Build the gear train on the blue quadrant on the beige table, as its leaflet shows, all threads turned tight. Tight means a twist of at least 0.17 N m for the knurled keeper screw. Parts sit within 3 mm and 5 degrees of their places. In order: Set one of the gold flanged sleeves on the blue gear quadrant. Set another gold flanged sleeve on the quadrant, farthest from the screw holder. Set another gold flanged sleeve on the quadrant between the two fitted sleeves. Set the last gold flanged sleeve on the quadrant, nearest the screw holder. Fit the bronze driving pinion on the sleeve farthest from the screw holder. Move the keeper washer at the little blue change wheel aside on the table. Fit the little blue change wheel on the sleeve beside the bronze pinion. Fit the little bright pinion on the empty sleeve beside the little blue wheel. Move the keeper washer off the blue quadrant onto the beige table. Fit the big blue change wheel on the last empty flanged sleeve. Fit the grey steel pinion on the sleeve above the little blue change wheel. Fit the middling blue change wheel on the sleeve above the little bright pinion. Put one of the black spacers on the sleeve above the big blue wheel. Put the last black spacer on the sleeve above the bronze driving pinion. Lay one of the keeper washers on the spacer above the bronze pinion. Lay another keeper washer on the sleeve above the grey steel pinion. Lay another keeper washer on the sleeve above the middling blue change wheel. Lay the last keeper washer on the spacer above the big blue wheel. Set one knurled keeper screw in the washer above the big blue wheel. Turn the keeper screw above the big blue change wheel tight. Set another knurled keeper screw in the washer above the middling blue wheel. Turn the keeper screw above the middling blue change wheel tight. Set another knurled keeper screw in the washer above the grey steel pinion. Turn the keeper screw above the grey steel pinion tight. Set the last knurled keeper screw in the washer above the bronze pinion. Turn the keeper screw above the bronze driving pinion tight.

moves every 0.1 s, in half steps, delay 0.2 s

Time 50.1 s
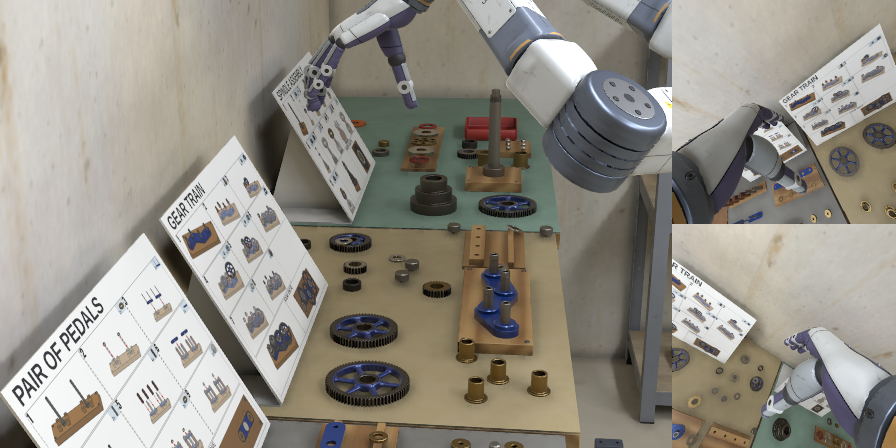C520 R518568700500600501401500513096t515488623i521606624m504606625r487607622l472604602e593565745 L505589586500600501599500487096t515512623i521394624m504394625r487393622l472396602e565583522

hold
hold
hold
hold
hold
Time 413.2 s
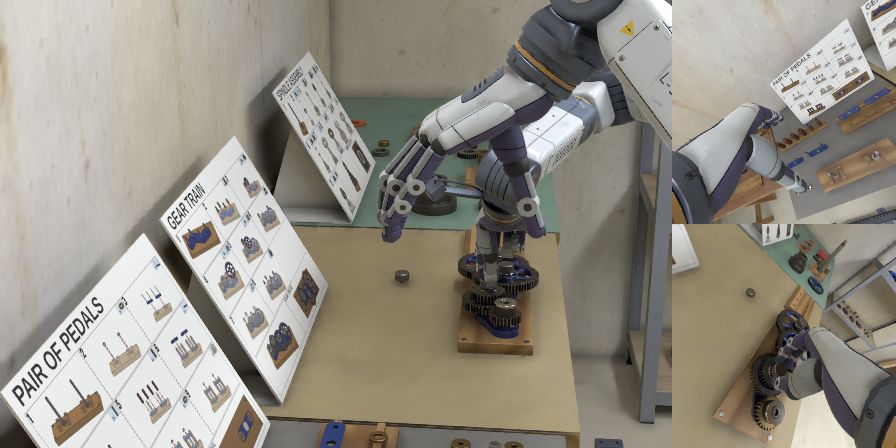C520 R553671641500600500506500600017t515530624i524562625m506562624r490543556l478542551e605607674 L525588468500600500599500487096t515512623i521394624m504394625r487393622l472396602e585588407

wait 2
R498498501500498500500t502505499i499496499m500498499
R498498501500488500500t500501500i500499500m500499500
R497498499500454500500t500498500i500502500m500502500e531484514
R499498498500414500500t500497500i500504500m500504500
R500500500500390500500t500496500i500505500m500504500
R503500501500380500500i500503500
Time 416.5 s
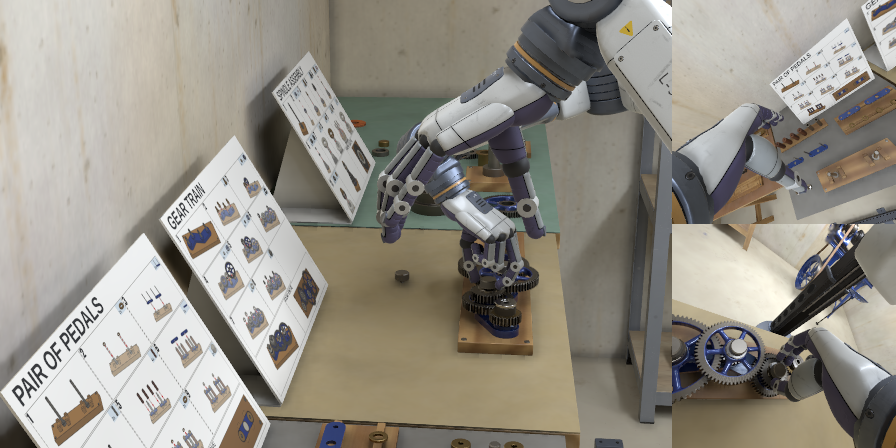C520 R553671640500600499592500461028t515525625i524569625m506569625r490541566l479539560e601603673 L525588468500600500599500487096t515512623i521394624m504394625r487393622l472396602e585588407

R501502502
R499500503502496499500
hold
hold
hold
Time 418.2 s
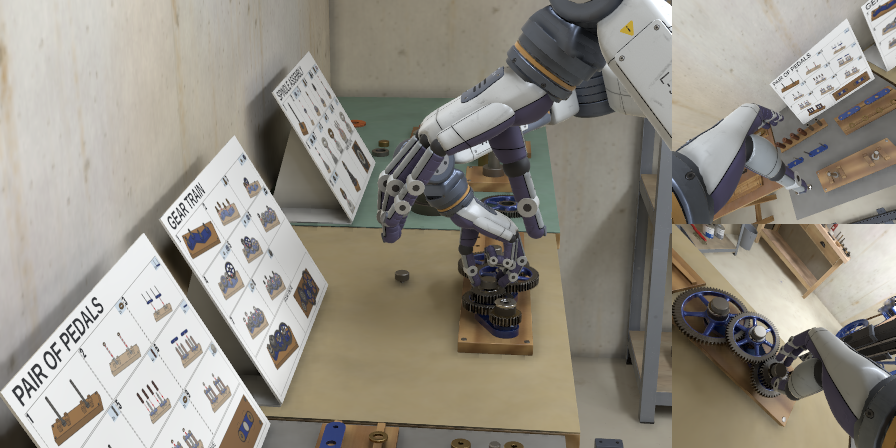C520 R553671641500600500599500512021t515528625i524566625m507564625r490541566l479539560e595602671 L525588468500600500599500487096t515512623i521394624m504394625r487393622l472396602e585588406

Rt500505499i500499500m500497499
Rt500509498i500498499m500495498r500500498l500500498
Rt500510498r500500497l501500497
Rt500510498i499497499m500495499r500500497
R500500500501528502500m500495498r500500497l501501497
R500500500501572502500r500500497e519498510
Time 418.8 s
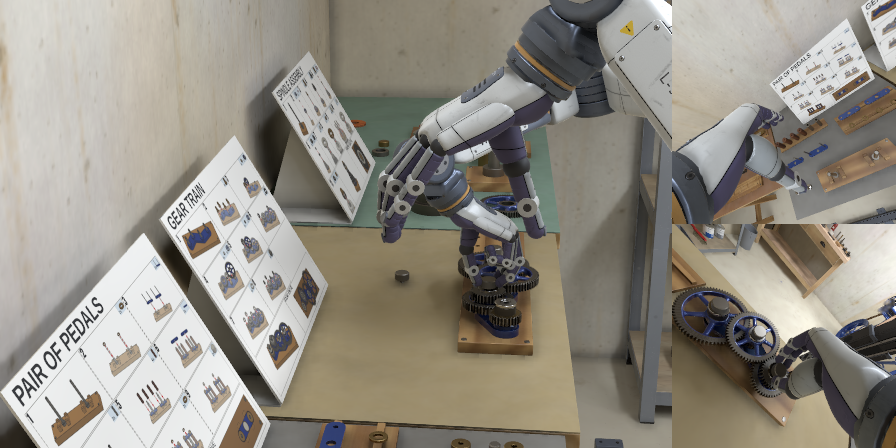C520 R553671641500600500599500512018t515529625i524563625m506562625r490541564l479539558e595602671 L525588468500600500599500487096t515512623i521394624m504394625r487393622l472396602e585588406

R500500500500606500500m499494498r500500497l500500498
R500500500500618500500r500500497l500500498
R502500499498620501500
R502500499498620501500t501509498r500501498l500501498e577492529
R502500499498620501500t501510497i500496499r500501498l500501498
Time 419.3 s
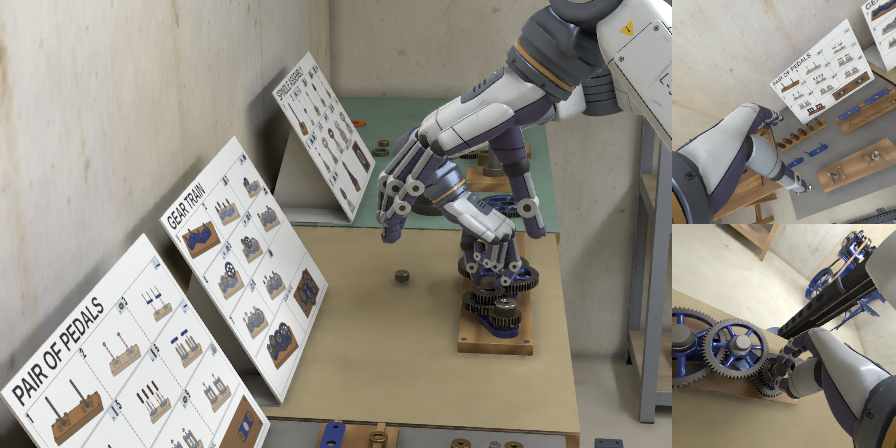C520 R553671641500600500589500454017t515530625i523563625m506562626r490540560l479540554e601603673 L525588468500600500599500487096t515512623i521394624m504394625r487393622l472396602e585588407

R502500499500622500500t502512497
R502500499500622500500t502513496i499495498m500493497r500501499l500501499
R502498499500622500500
R502498499501614502500i499496499r499501499
R501498497501610502500r499501499
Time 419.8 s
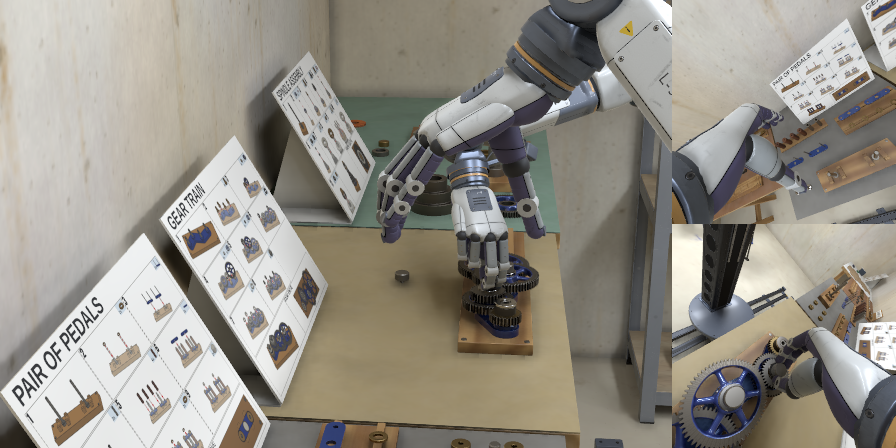C520 R553672641501600500507500400017t514530625i524562625m506562626r490541557l478541552e623601679 L525588468500600500599500487096t515512623i521394624m504394625r487393622l472396602e585588407

R501498497501600502500
R501498497501586502500
R501498497501574502500
R501498497501570502500
R501498497500568500500
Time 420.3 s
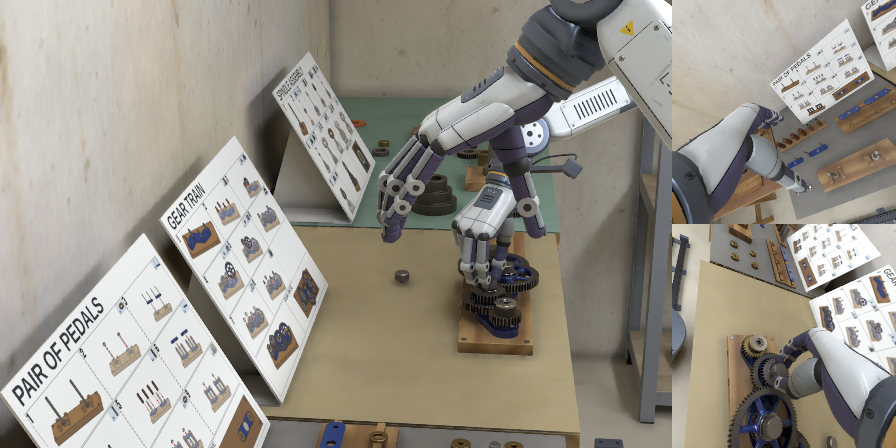C520 R553671641501600500427500432017t515530624i524562625m506562626r490543556l478542551e642596680 L525588468500600500599500487096t515512623i521394624m504394625r487393622l472396602e585588407

R501498497500568500500
R501498497502568499500
R501498497502572499500
R501498497502580499500
R499498498503588501500
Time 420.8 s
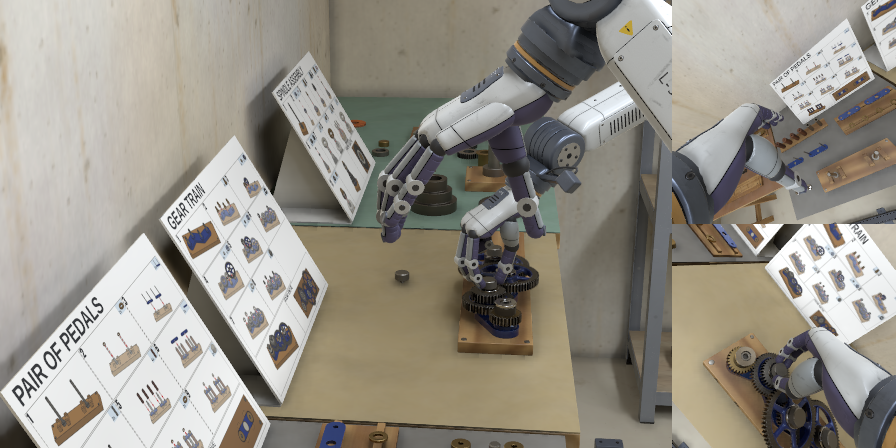C520 R553671641501600499401500483017t514530624i524563625m506562626r490543556l478542551e646595680 L525588468500600500599500487096t515512623i521394624m504394625r487393622l472396602e585588407

R499498498503598501500
R499498498503610501500e398528502
R499500498502618499500
R497498499504620499500
R497500499503622497500
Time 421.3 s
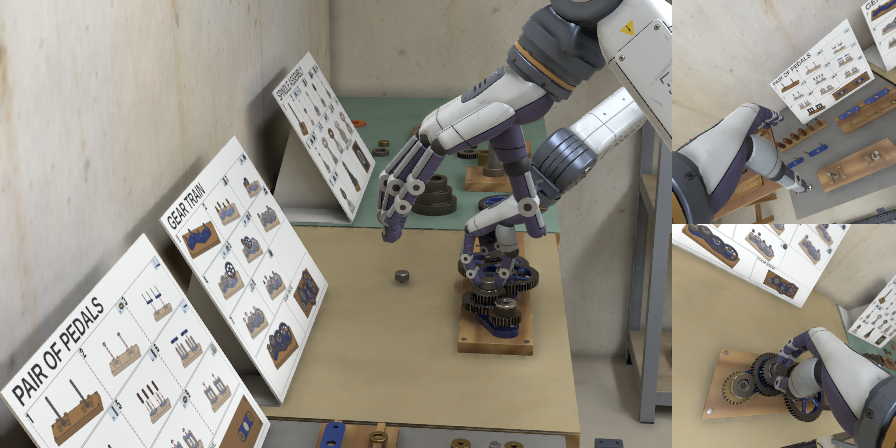C520 R553672641500600499418501557017t515530624i524563625m506562626r490543556l478542551e634599680 L525588468500600500599500487096t515512623i521394624m504394625r487393622l472396602e585588407

R499500498501622497500e383526467
R499498498502594499500
R499498498504550499500
hold
Rt503511497i499495498m500492497
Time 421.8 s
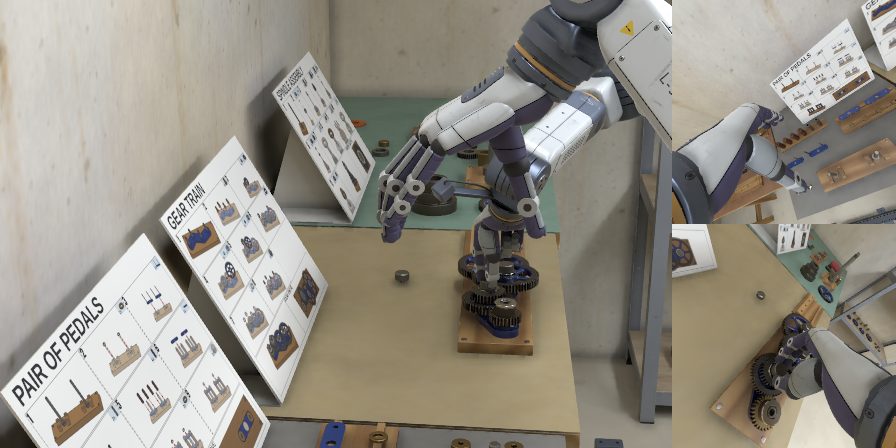C520 R553672641499600499500501600017t514530624i524562625m506562626r490543556l478542551e607606675 L525588468500600500599500487096t515512623i521394624m504394625r487393622l472396602e585588407

hold
hold
Ri499495499
R499498498500498500500t501505499i500498500m500496499
R500498500500488500500t500499500i500501500m500501500
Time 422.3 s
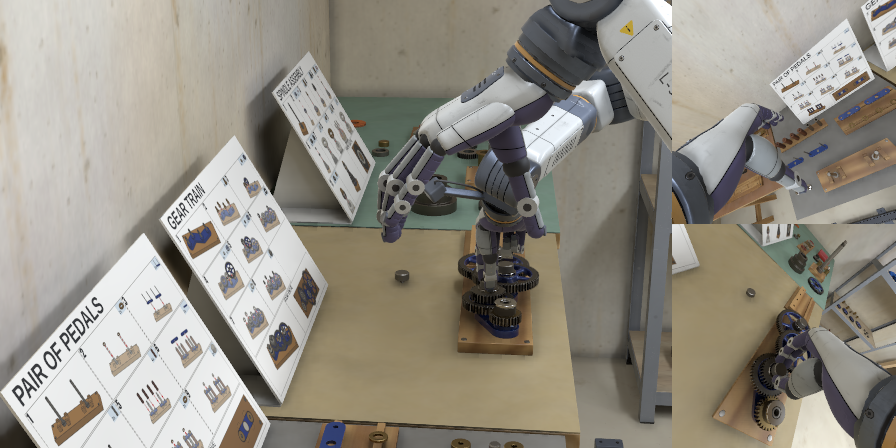C520 R553672641500600500506500600017t515530624i524562625m507562626r490543556l478542551e605606674 L525588468500600500599500487096t515512623i521394624m504394625r487393622l472396602e585588407

R498500501500454500500t500497500i500502500m500502500
R498500501500414500500t500496500i500504500m500504500
R500498500500390500500t500496500i500504500m500504500
R504498500500382500500i500502500
R504498500498380501500t500499500i500501500m500503500r500500503l501498503
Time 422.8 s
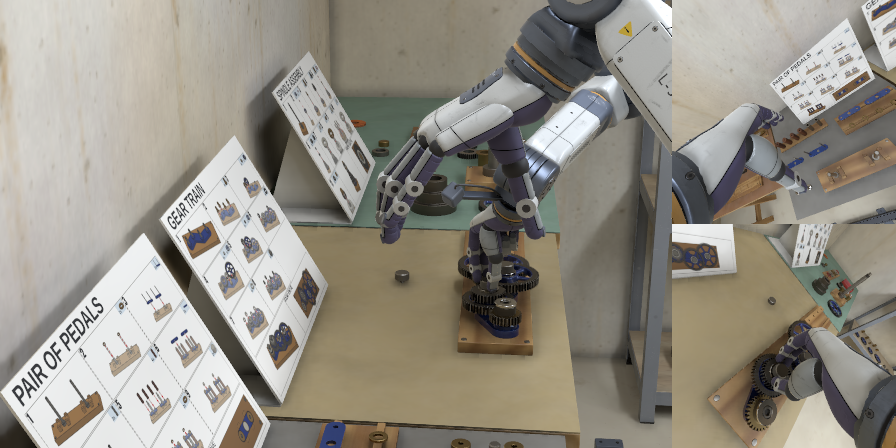C520 R552672641500600500468500595024t515526624i524566625m507566626r490543556l478542551e611605677 L525588467500600500599500487096t515512623i521394624m504394625r487393622l472396602e585588407

R503498501500380500500i500501500m500502499r500499504l500499503
R502498499500388500500m500501499r500498507l500498505
R502500499498398501500l500499503
R501500502498408501500r500501503l500500503
R499500503498420501500r500500502l501500502
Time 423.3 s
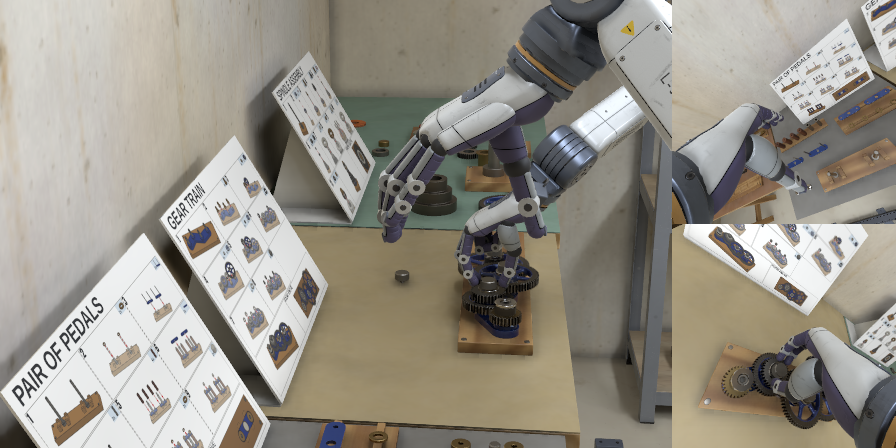C520 R553671640501600501404501527029t515525624i524568625m507569625r490541562l478540556e639598680 L525588468500600500599500487096t515512623i521394624m504394625r487393622l472396602e585588407

R499500503498428501500r500500502
R501500502498432501500l501500501
R499500503498432501500r500499501l500500501
R500500500500432500500
R500500500500428500500l500499501
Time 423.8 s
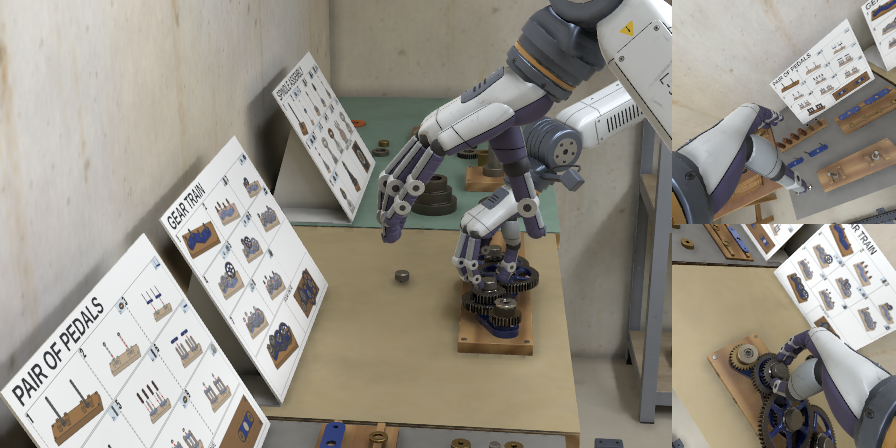C520 R553671641501600500407501463029t515525624i524568625m507569625r490541565l479540559e647595680 L525588468500600500599500487096t515512623i521394624m504394625r487393622l472396602e585588407

R500500500500424500500
R498500501498410501500
R499500498498398501500
R499500498498388501500e412518499
R499502498500382500500
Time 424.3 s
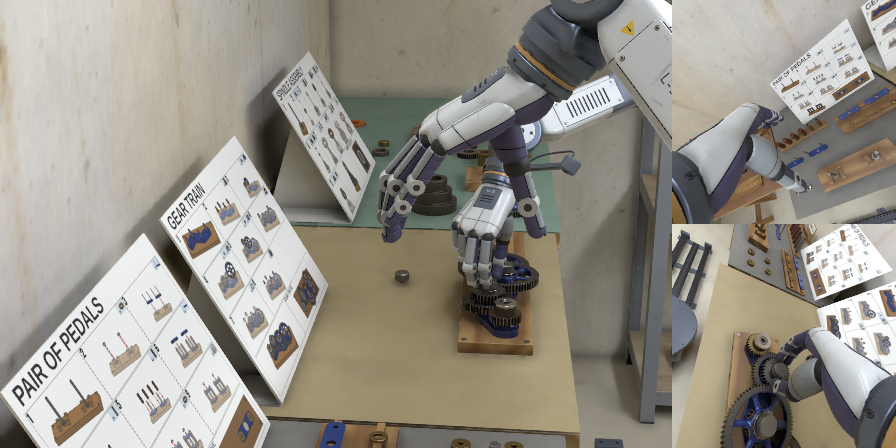C520 R553671641500600500449500414029t515525624i524568625m507569625r490540566l478539560e639597680 L525588468500600500599500487096t515512623i521394624m504394625r487393622l472396602e585588407

R500502500500380500500e397512487
R500502500500378500500
R498500501502376499500
R500502500502378499500
R500502500502380499500e419504471
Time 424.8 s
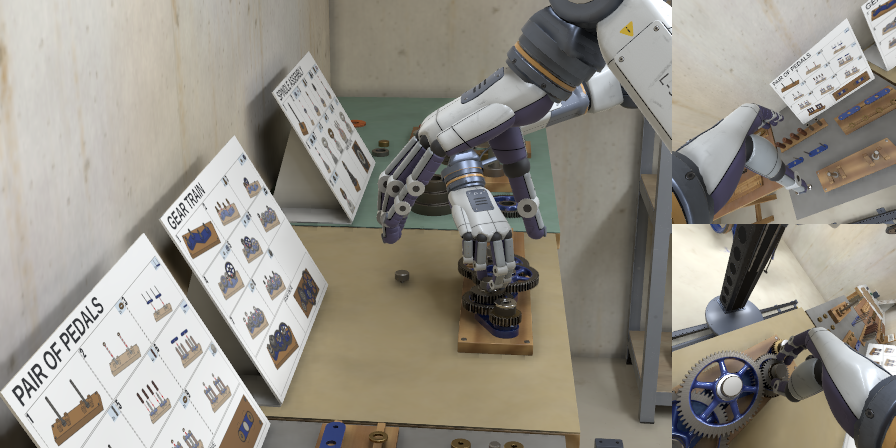C520 R553671641499600499544499410029t515525624i524568625m507569625r490540566l478539560e617601678 L525588468500600500599500487096t515512623i521394624m504394625r487393622l472396602e585588407

R501502502502378499500
R499500503503378501500
R501500502503390501500e459492481
R500500500503428501500
R500500500502470499500
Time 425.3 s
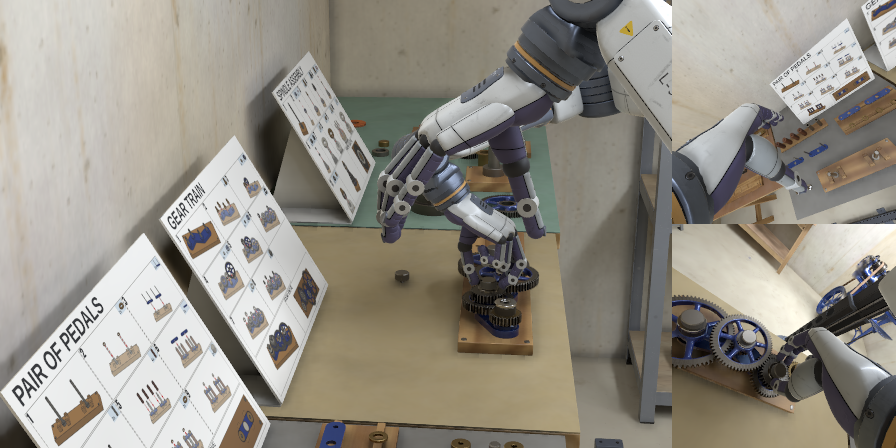C520 R553672641500600499600500491029t515525624i524568625m507569625r490540566l478539560e599603672 L525588467500600500599500487096t515512623i521394624m504394625r487393622l472396602e585588407

hold
hold
Rt500502500i500499500m500499500
Rt500505500i500495500m500490500
Rt500505500
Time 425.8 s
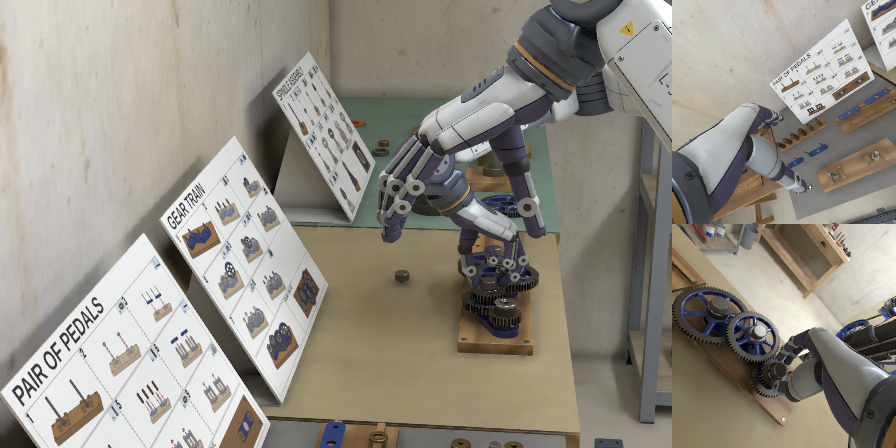C520 R553672641500600499599500513029t515525624i524568625m507569625r490540566l478539560e595602671 L525588468500600500599500487096t515512623i521394624m504394625r487393622l472396602e584588407

Rt500505500i500495500m500495500
Rt500499500i500495500m499500500
Rt500504499i499499500m499497499
Rt501509498i499498499m500495498r500501498l501501498
Rr500500497
Rt501510498i500496499m500495499r500500497l501501497
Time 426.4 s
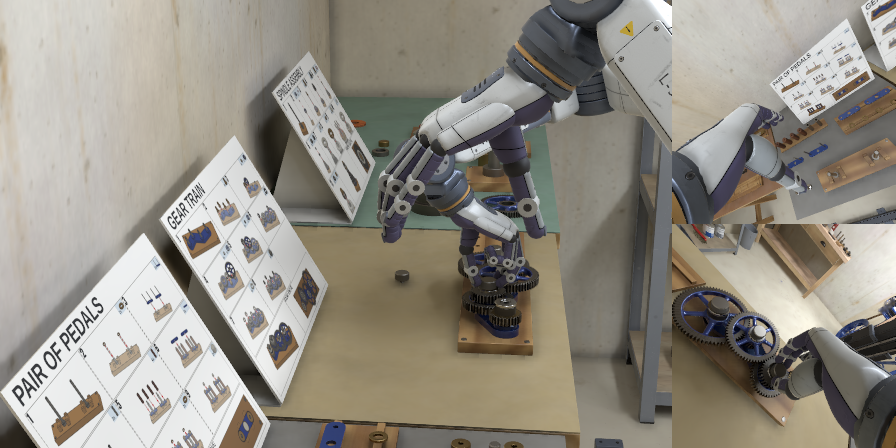C520 R553671641500600500599500512019t515528625i524563626m506562626r490540566l478539560e595602671 L525588468500600500599500487096t515512623i521394624m504394625r487393622l472396602e584588407

R500500500500526500500m500495498r500500497
R501500502500566500500t500509498r500500497l500500498
R501502502500598500500r500500497l500500498
R501502502500610500500
R500500500500612500500t502510498m499494498r500501497l500501498e556494524
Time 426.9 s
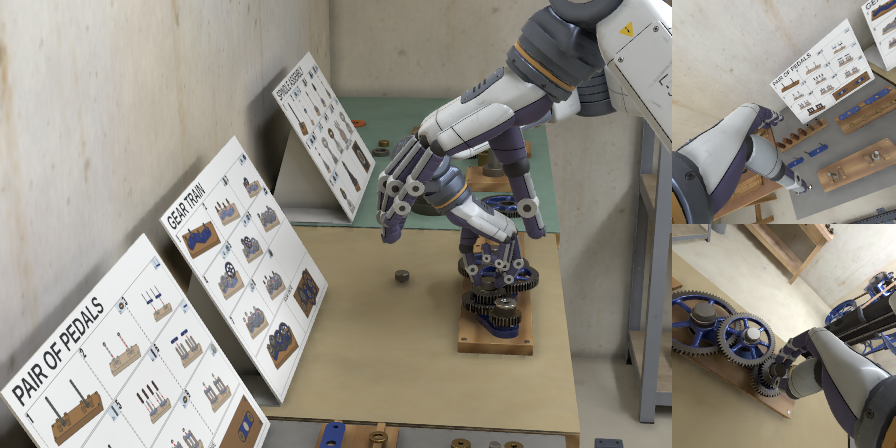C520 R553672641500600500599500485017t514529625i524562625m507562626r490540561l479540556e597602671 L525588467500600500599500487096t515512623i521394624m504394625r487393622l472396602e584588407

R502500499500612500500t503511497i499496499m499493498l500501498
R502500499500612500500t503512496i499495498m499493497r500501498l500501498
R502500499500612500500m500493497r500501498l500501498
R502500499500610500500
R503498501501614502500t502513497i499496499r500501499
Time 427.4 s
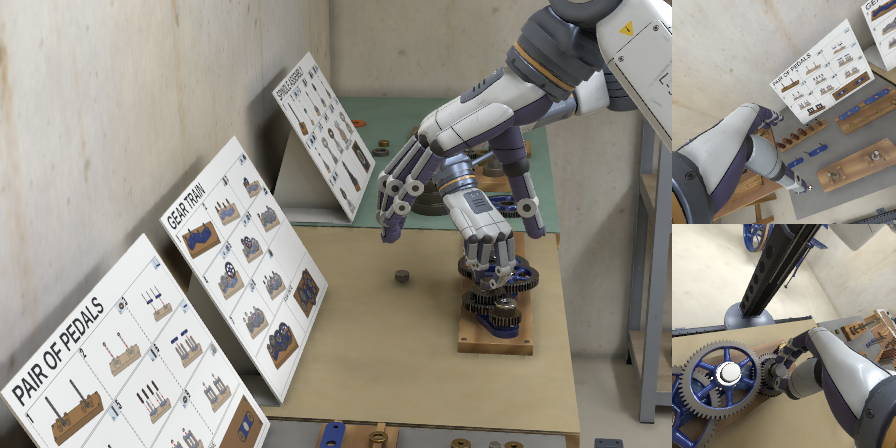C520 R553672641500600500547500412017t514529624i524562625m506561625r490541558l478541552e611602677 L525588468500600500599500487096t515512623i521394624m504394625r487393622l472396602e585588407

R503498501501612502500
R503498501501614502500
R502498499499606503500
R502498499499594503500
R502498499501584502500
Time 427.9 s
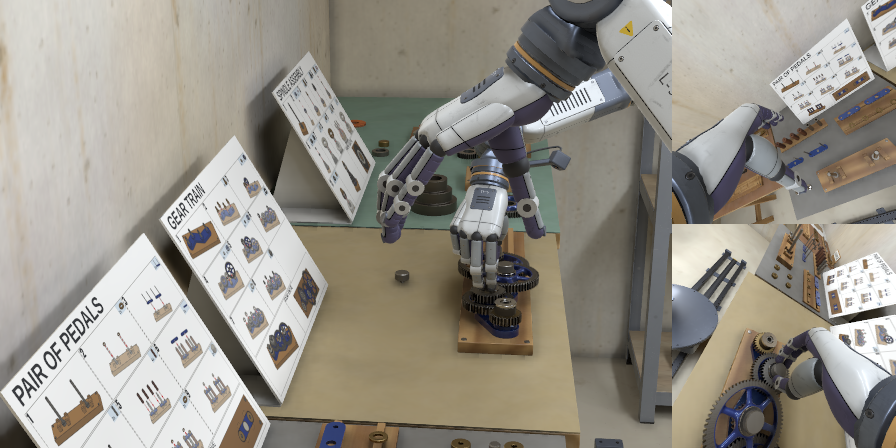C520 R553672641501600501456501410017t514530624i524562625m506562626r490542556l478542551e633599680 L525588468500600500599500487096t515512623i521394624m504394625r487393622l472396602e585588407

R502498499500578500500
R501498497500572500500
R501498497501568502500
R501498497503568501500
R501498497503570501500
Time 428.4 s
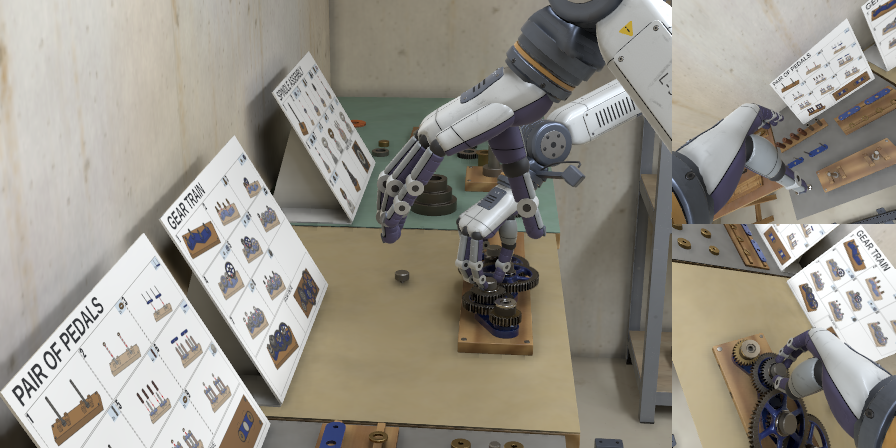C520 R553672641501600500409501458017t514530624i524562625m506562626r490542556l478542551e645595680 L525588467500600500599500487096t515512623i521394624m504394625r487393622l472396602e585588407

R501498497500572500500
R501498497501580502500t503511497i499494498r499501499
R501498497503590501500
R499500498503602501500
R499500498500608500500e397528500
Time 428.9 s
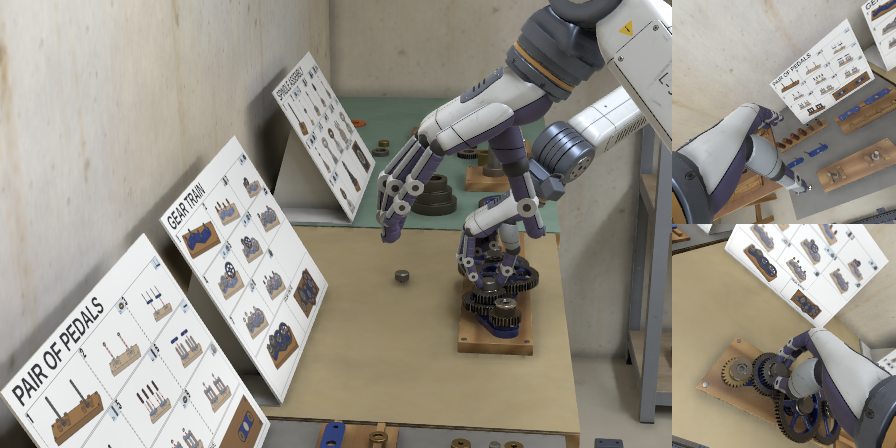C520 R553672641500600499402500519017t515530624i524562625m506562626r490543556l478542551e644596680 L525588468500600500599500487096t515512623i521394624m504394625r487393622l472396602e585588407

R499500498500612500500
R499500498502612499500
R499500498504592499500
R499500498504552499500
hold
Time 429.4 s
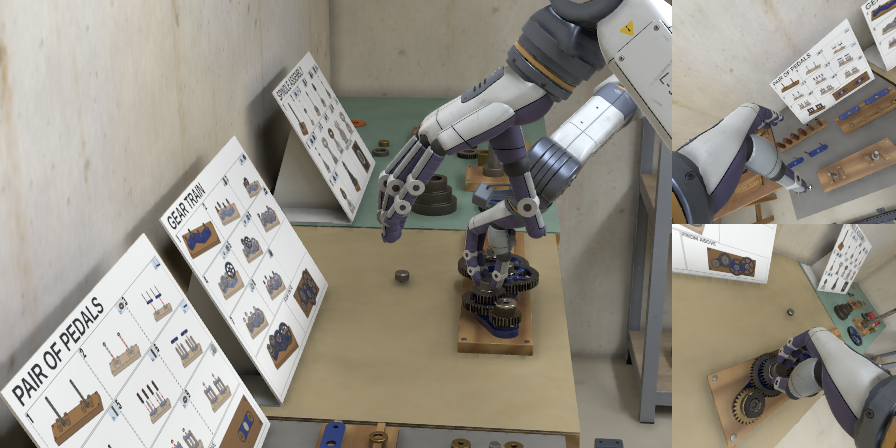C520 R553672641499600499455501589017t515530624i524562625m506561625r489543556l478542551e621602679 L525588468500600500599500487096t515512623i521394624m504394625r487393622l472396602e585588407

hold
Rt502510498i499496499
Rt501507498i499497499m500495498
Rt500503500i500499500m500498500
R499500498500492500500t500499500i500501500m500501500
R500500500500460500500t500497500i500503500m500503500
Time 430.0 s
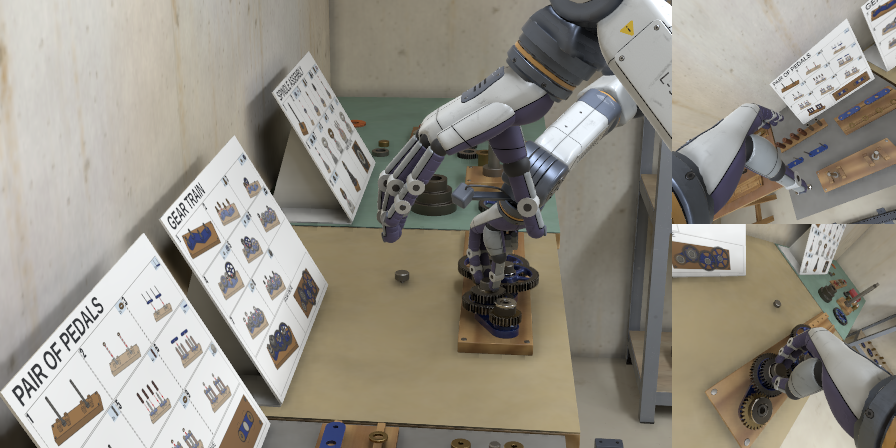C520 R553672641500600500468500595017t515529624i524562625m507561625r489543556l478542551e614605677 L525588468500600500599500487096t515512623i521394624m504394625r487393622l472396602e585588407

R500500500499422498500t500495500i500505500m500505500
R502498499499396498500m500506500r500499502l500500502
R503496501498388501500t500498500i500503500r500498506l501498505
R503496501499390503500r500499505l500499503
R501498502499396503500t500501500l501498505
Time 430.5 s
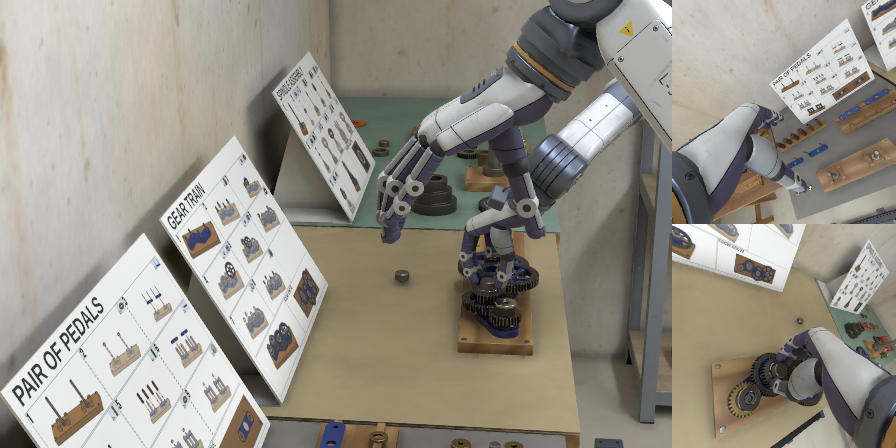C520 R553672641501600500425501566028t515524625i524568625m506568626r490542557l478542552e626601680 L525588467500600500599500487096t515512623i521394624m504394625r487393622l472396602e585588407

R500500500500406500500r501498503
R498500501498418501500m500499499r501498504
R498500501498426501500r500499503l500500502
R499500503499430503500
R501500502501432502500r500501501
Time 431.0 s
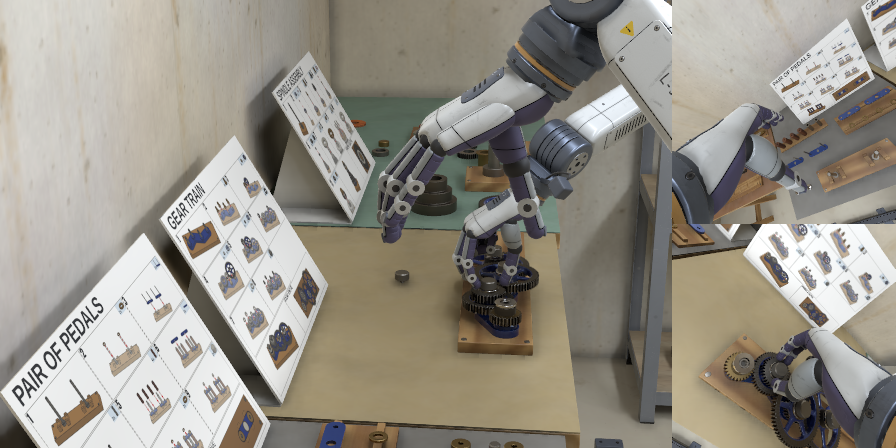C520 R553672641501600500400501492028t515525625i524568625m506569625r491539564l479539558e645595680 L525588467500600500599500487096t515512623i521394624m504394625r487393622l472396602e585588407

R499500503500432500500r500501501
R499502498500436500500l501500500
R497500499498454501500
R499500498
hold
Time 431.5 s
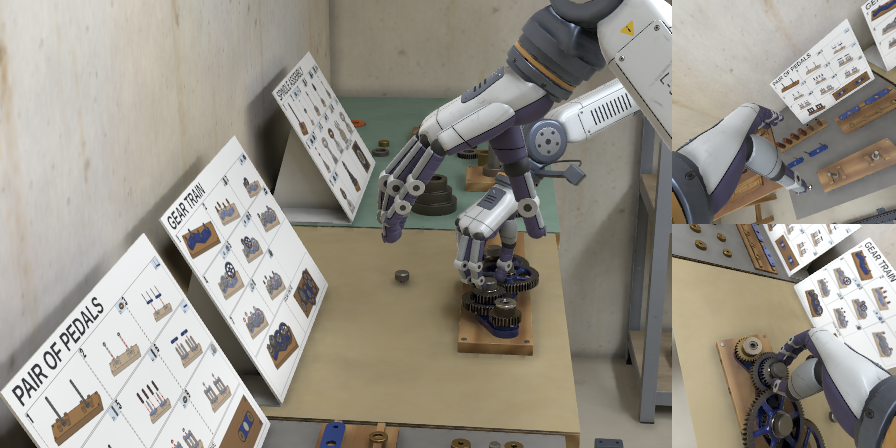C520 R553672641500600501419500441028t515525625i524568625m506568625r490540566l479539559e645595680 L525588468500600500599500487096t515512623i521394624m504394625r487393622l472396602e585588407

hold
hold
Rt500506499i500495500m500496500
hold
Rt500505500i500495500m500496500
Rt500499500i500495500m500496500
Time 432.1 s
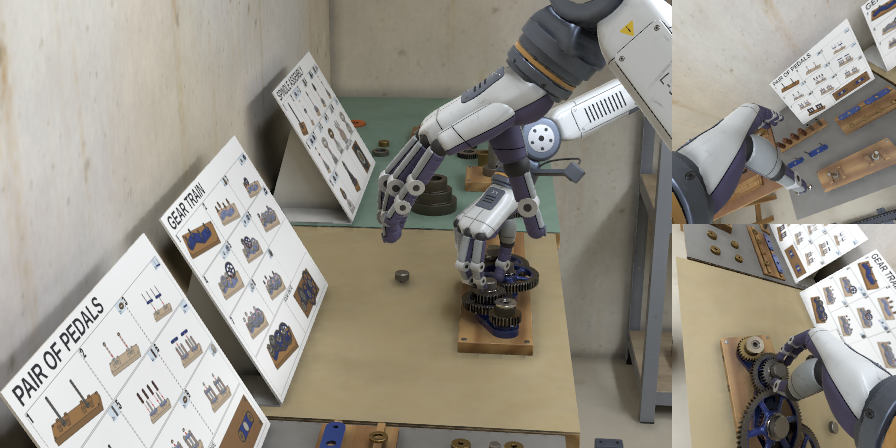C520 R553672641500600500422500438026t515526625i524567625m506568625r490540566l479539559e643596680 L525588468500600500599500487096t515512623i521394624m504394625r487393622l472396602e585588407

Ri500497500m500496500
Rt500501500i499499500m500501500
Rt501513497i498494498m500496498r500500499l500500499
Rt503526492i498488496m499490496r500500497l500500497
Rt504534486i497483493m499485493
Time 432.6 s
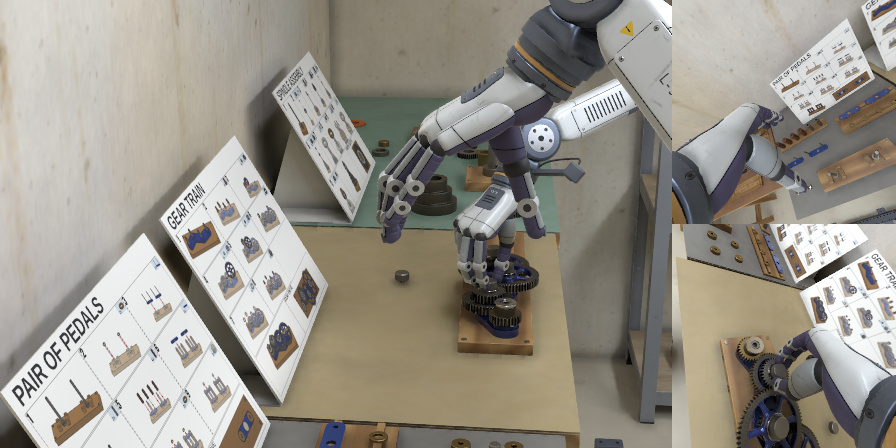C520 R553672641500600500422500438020t515527624i524562626m506563625r490540566l479539559e643596680 L525588467500600500599500487096t515512623i521394624m504394625r487393622l472396602e585588407

R500500500t504532486i497483493r500500497l501500497
R500500500500510500500t504532486i497482493m499485493r500500497
R500500500500534500500l501501498
R500500500500556500500r500500497l500500498
R500500500500566500500
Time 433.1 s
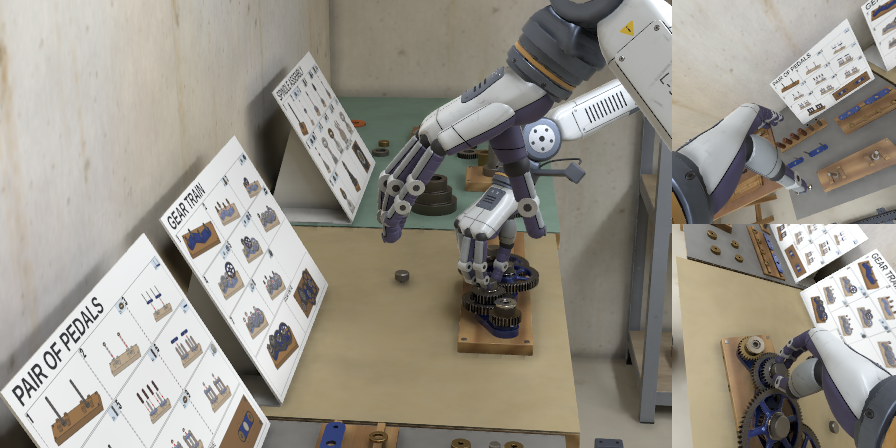C520 R553672641500600500421500439015t515531624i524561625m506562624r490540562l479539556e644596680 L525588468500600500599500487096t515512623i521394624m504394625r487393622l472396602e585588407

R500500500500566500500r500501497l500500498
R500500500500566500500
R498500501500560500500
R498500501500552500500r499501499l500501499
R499500503500546500500
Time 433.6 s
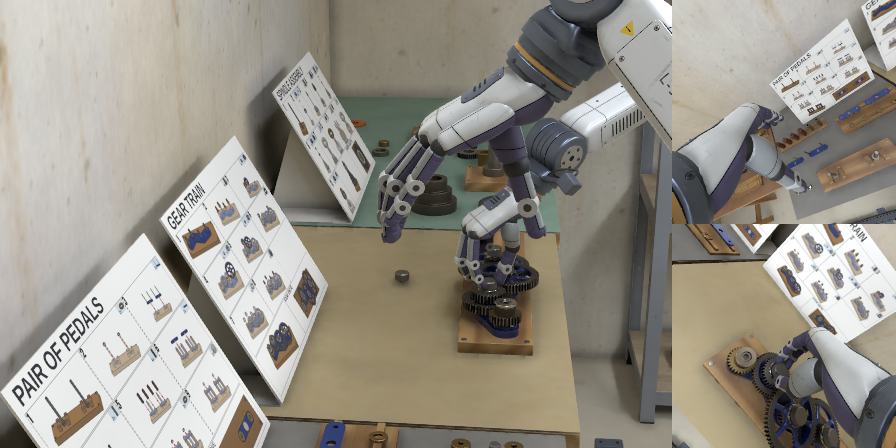C520 R553672641500600500401500485014t514532624i524561625m505562625r490541558l479540553e646595680 L525588467500600500599500487096t515512623i521394624m504394625r487393622l472396602e585588407

R501500502500544500500
R501500502500542500500t506524491i497487495m501488495r500501499l500501499
R500500500500542500500t506525491i497486495m501487495
R500500500500542500500t507528488i496484494m500486493r500501499
R500500500500544500500t508532486i496483493m499484492
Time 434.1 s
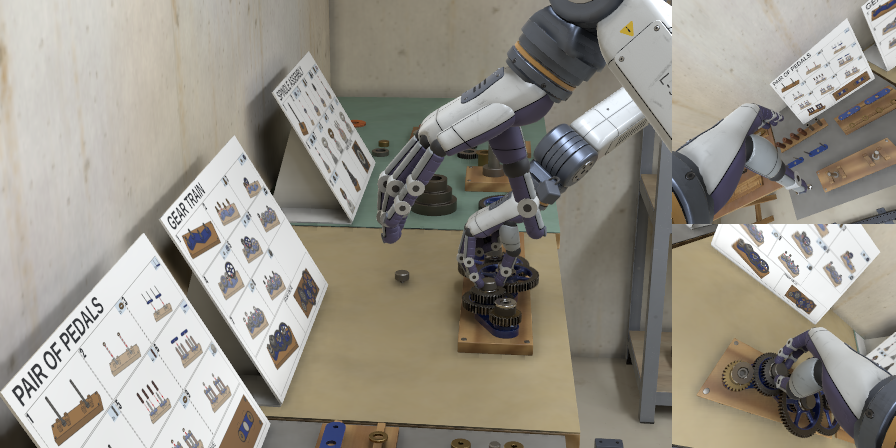C520 R553672640500600500403500524014t512532624i525561625m505562625r490542557l478541552e642596680 L525588467500600500599500487096t515512623i521394624m504394625r487393622l472396602e585588407

R500500500502544499500
R500500500502544499500t510531486
R500500500500542500500
R500500500499542498500
R500500500499544498500e452512497
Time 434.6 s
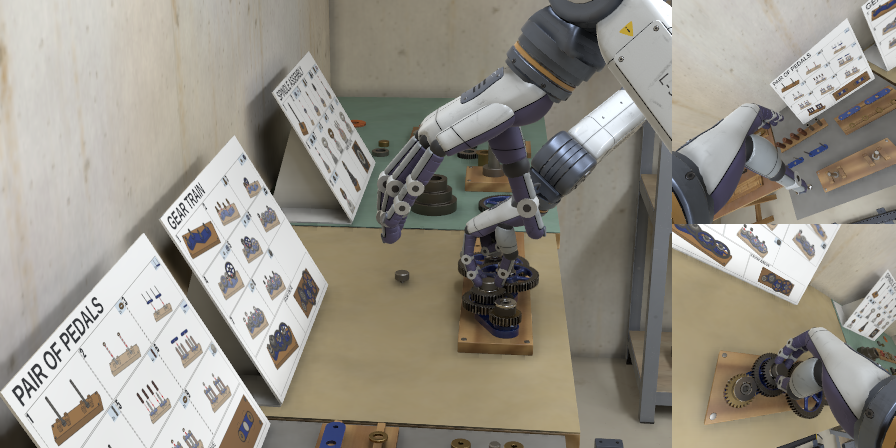C520 R553672640500600500418499557014t510532623i524560625m505562625r490543556l478542551e633601680 L525588467500600500599500487096t515512623i521394624m504394625r487393622l472396602e585588407

R500500500499544498500t513531486m500483492
R500500500500544500500
R500500500500544500500
R500500500500542500500t516531487
R500500500499540498500
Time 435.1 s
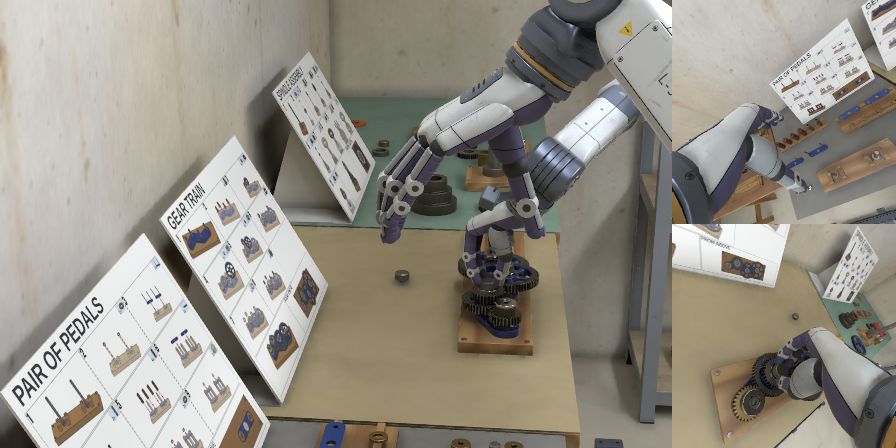C520 R553672640500600500443500582013t508533623i525559625m505563625r490543556l478542551e623604679 L525588467500600500599500487096t515512623i521394624m504394625r487393622l472396602e585588407

R500498500499528498500t518531486
hold
hold
Rt520532486
R502500499
